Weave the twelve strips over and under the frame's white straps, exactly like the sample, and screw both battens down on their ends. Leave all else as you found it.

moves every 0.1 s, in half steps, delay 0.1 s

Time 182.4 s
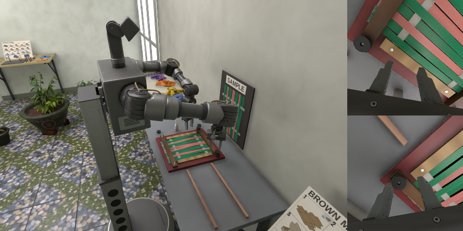C531 R561708492500600500400500502044e557611439 L520708548501600500441501419044e494610595

R484502496500416500500 L399504431500404500500e510524475
R490502497500442500500 L408502436500412500500e519510464
R496500497500468500500e500502498 L430500452500432500500e519504466
L454502469500456502500e514504476
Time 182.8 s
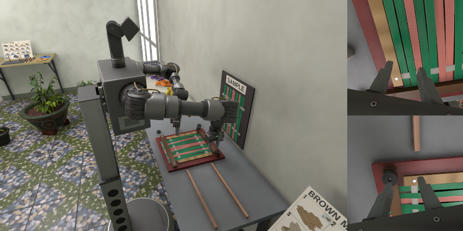C531 R559708492500600500412500453044e557609439 L502708536501600500496500400044e496614591

R500500500 L480502487500478502500e508498487
hold
L500500500
hold
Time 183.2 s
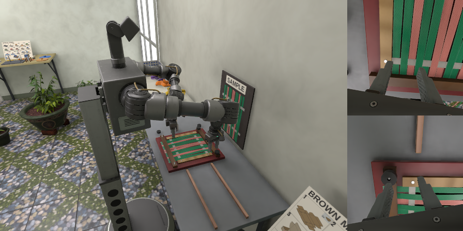C531 R559708491500600500414500448044e557610439 L495708532500600500516500401044e498614587

B500500501
L500500500 B501500507
B502500520
R500500502 B504500535
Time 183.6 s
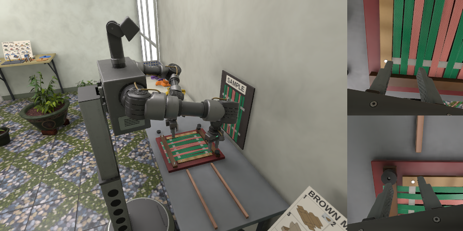C531 R558708492500600500415500448044e557610439 L495708532500600500517500401044e497614587

R499500506 B506500549
L497500506 B508500560
R499500506 B509501569
B509501574
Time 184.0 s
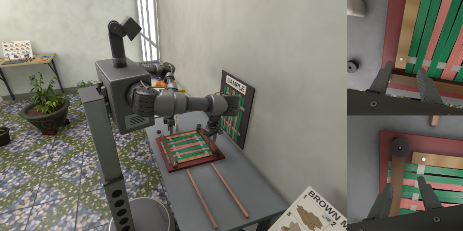C531 R557709514500600500423500436044e565610465 L488708544500600500532500405044e479614601

B509501577
L498500500 B509501576
B509501574
B509501567
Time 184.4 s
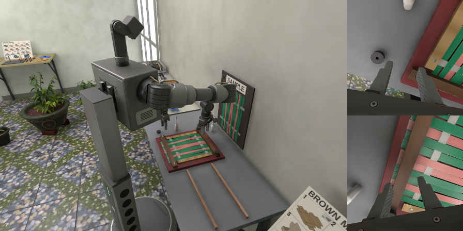C531 R550709545500600500440500420044e568610499 L476708559500600500552500414044e455614612

B508500559
B506500548
B504500535
R501498494 L501498496 B502500521
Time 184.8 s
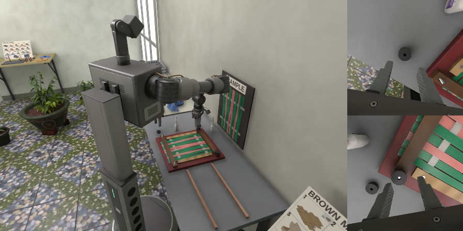C531 R540709566500600500453500412044e566610521 L465709568500600500565500424044e437614616

L503498496
hold
R502500498
hold
